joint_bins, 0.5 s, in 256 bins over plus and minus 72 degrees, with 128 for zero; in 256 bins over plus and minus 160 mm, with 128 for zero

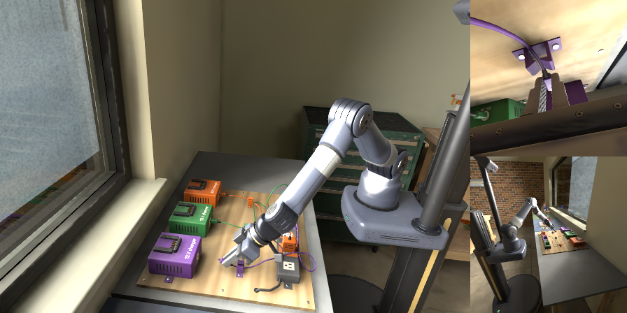R joints -45 60 70 -56 32 89, 582 381 43, 63 1 -78, -1 100 0, 12. Torso joints 538. Base. Camera 500 1061 693, 10 -90 -41, -99 -13 4

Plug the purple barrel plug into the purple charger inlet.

134 131 117 167 132 82 0 128 128 128 128
